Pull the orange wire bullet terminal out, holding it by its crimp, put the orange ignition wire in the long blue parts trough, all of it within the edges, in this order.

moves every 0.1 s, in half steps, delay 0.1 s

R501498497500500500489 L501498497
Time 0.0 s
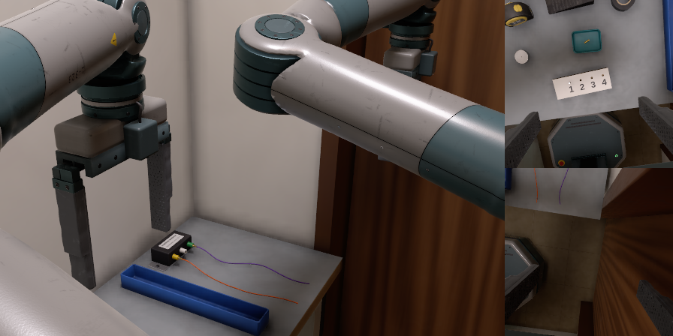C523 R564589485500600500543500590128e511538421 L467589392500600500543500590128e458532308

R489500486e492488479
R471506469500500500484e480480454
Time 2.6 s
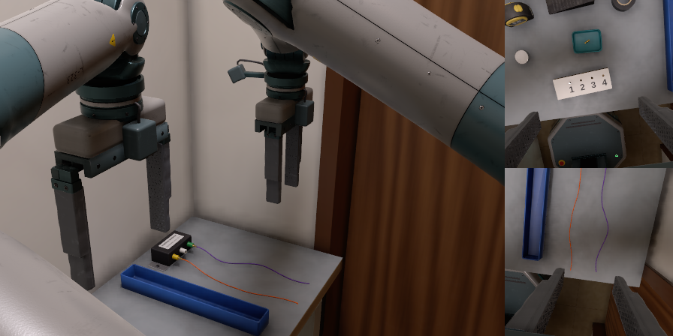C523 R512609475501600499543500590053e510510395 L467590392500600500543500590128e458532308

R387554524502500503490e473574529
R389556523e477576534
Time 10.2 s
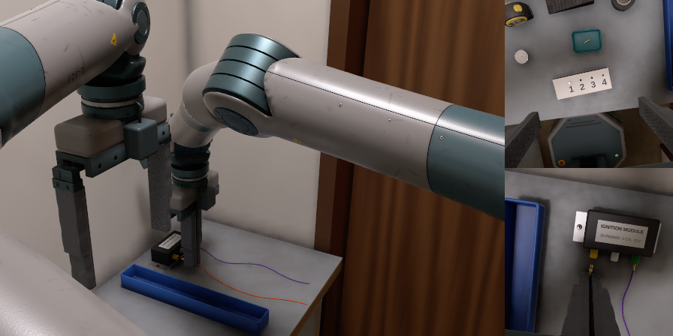C523 R473651481499600500543500590001e505543413 L467589392500600500543500590128e458532308

R546430449499500498500
R548418438
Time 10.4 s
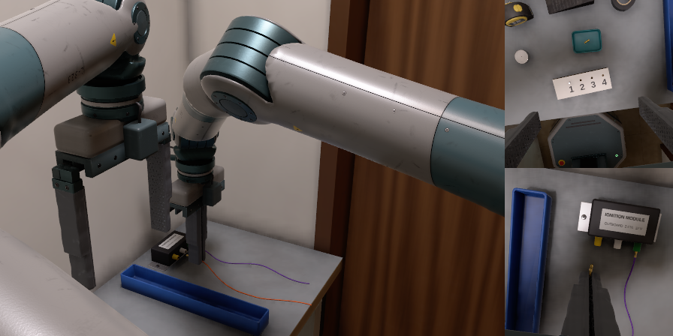C523 R476646478499600501543500590001e505538410 L467590392500600500543500591128e458532308

R547414432
R546414430
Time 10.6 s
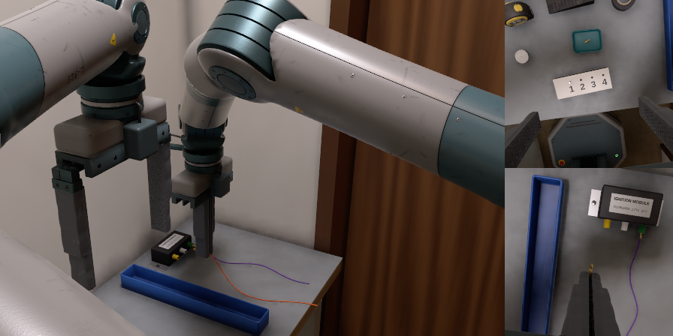C523 R481639473499600501543500590001e505529404 L467589392500600500543500591128e458532308

R543414430
R541412431e515428431
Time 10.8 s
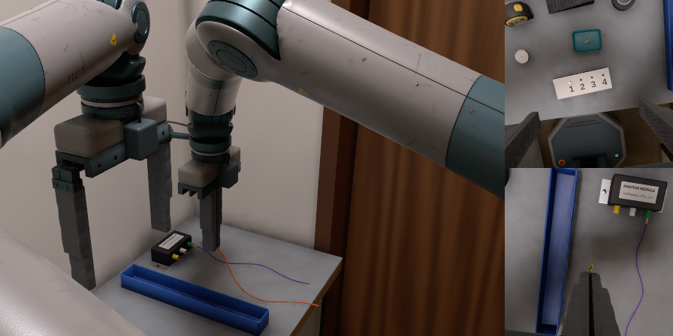C523 R485632467499600501543500590001e506522398 L467589392500600500543500590128e458532308

R539410430e520430430
R536406434e524434433
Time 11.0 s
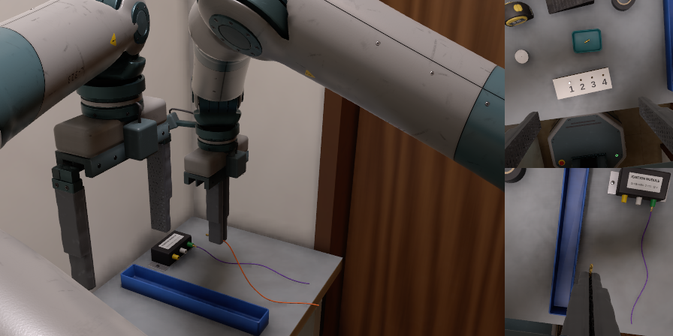C523 R488624461499600501543500590001e507514391 L467589392500600500543500590128e458532308

R537404439e526440433
R531408452e535436451
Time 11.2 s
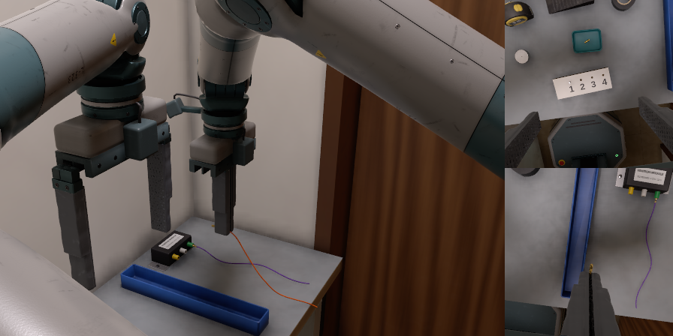C523 R491616455499600501543500590001e509507384 L467589392500600500543500590128e458532308

R527416464e546432475
R521426477e549434495
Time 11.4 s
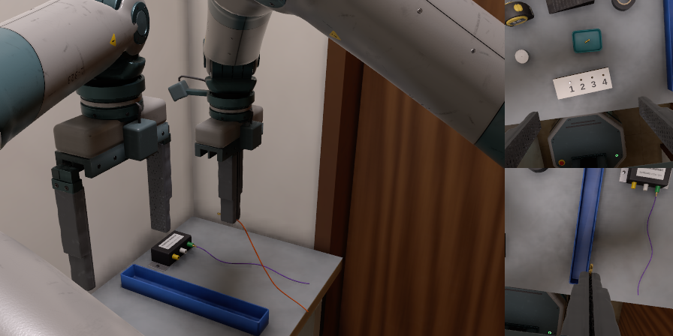C523 R494608451500600501543500590001e513501379 L467589392500600500543500590128e458532308

R517434486e548442505
R511440491e535458503
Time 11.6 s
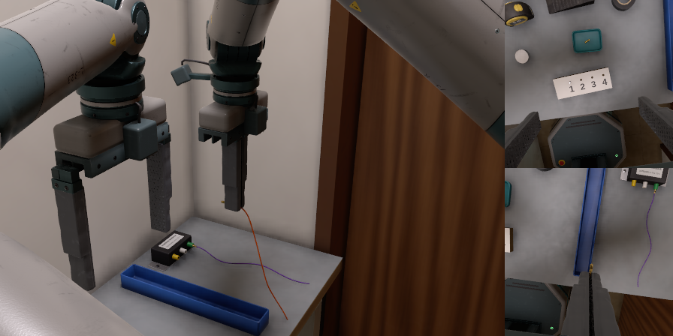C523 R496602449500600500543500590001e518495377 L467589392500600500543500590128e458532308

R506446491e530468502
R501454490e524474501
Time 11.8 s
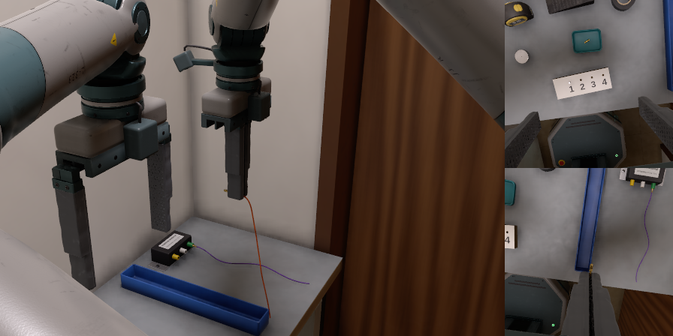C523 R496596449500600500543500590001e522490377 L467589392500600500543500590128e458532308

R498460489e522478500
R497470488e515484502
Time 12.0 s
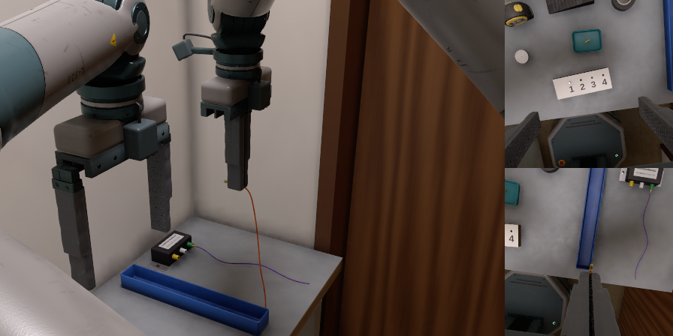C523 R496593448500600500543500590001e524487377 L467589392500600500543500590128e458532308

R497478488e514488503
R498488489
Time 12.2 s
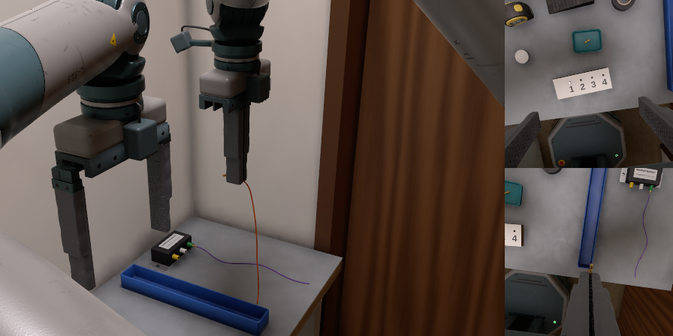C523 R496590447500600500543500590001e526485377 L467589392500600500543500591128e458532308

R500492496
hold
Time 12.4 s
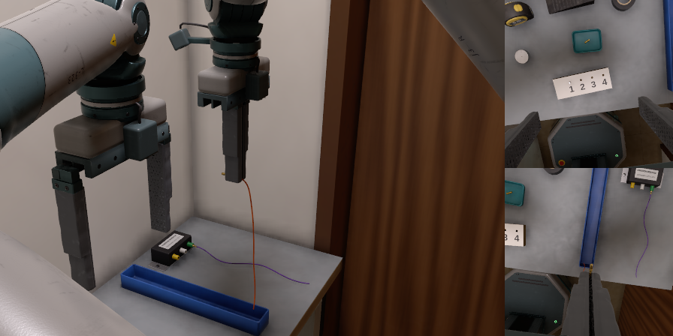C523 R496589446500600500543500590001e528484377 L467589392500600500543500591128e458533308

hold
hold
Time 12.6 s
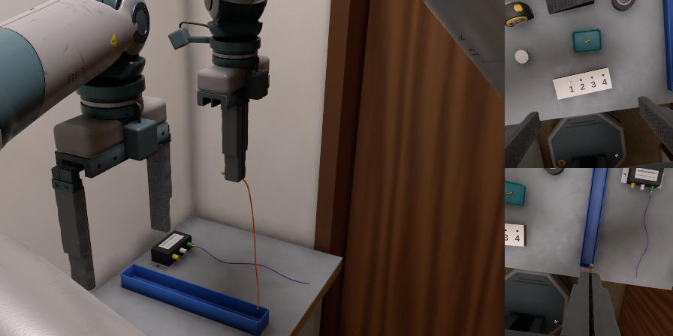C523 R496589447500600500543500590001e528483377 L467589392500600500543500591128e458532308

hold
hold
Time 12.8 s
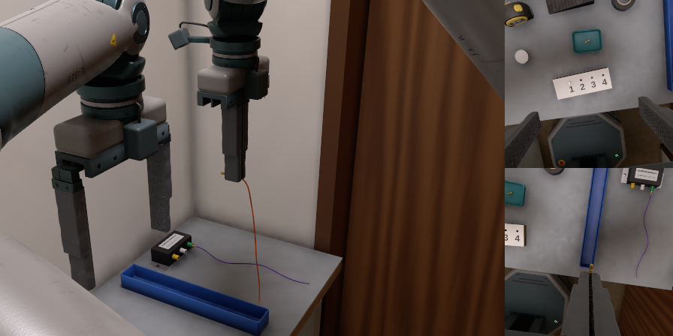C523 R496589447500600500543500590001e528483377 L467589392500600500543500591128e458532308

hold
hold
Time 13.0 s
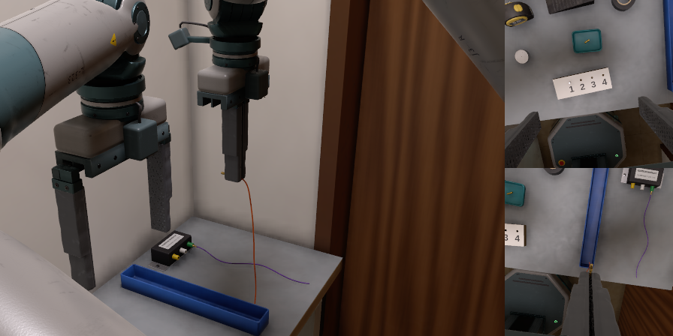C523 R496589447500600500543500590001e528483377 L467589392500600500543500590128e458532308

hold
hold
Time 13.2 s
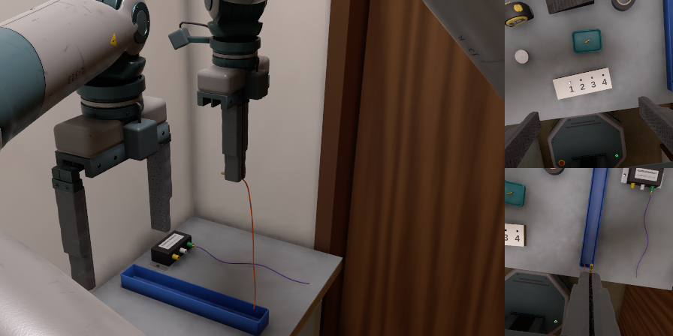C523 R496589447500600500543500590001e528483377 L467589392500600500543500590128e458532308

hold
hold
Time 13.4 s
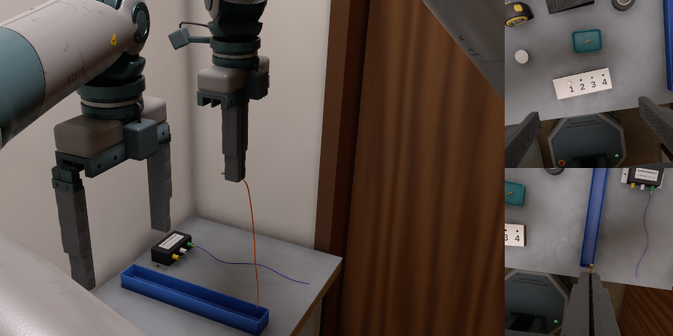C523 R496589447500600500543500590001e528483377 L467589392500600500543500590128e458532308

hold
hold
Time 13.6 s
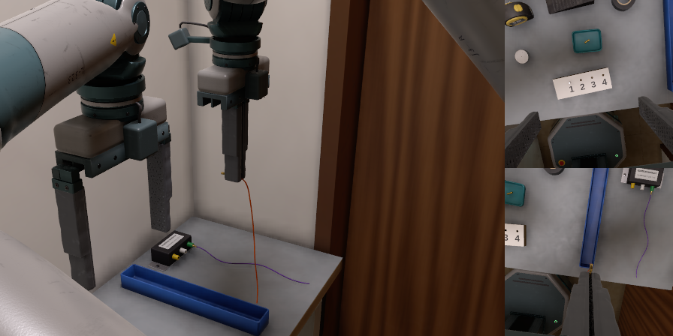C523 R496589447500600500543500590001e528483377 L467589392500600500543500590128e458532308

hold
hold
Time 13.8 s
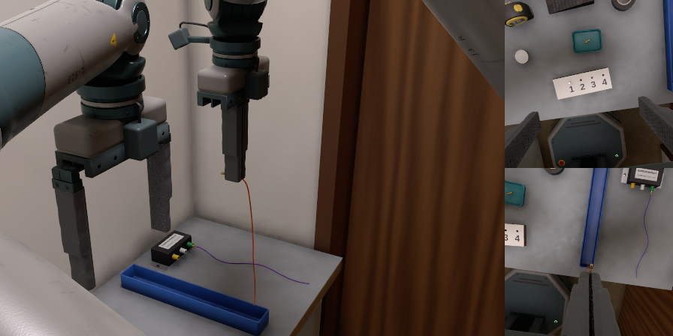C523 R496589447500600500543500590001e528483377 L467589392500600500543500590128e458532308

hold
hold
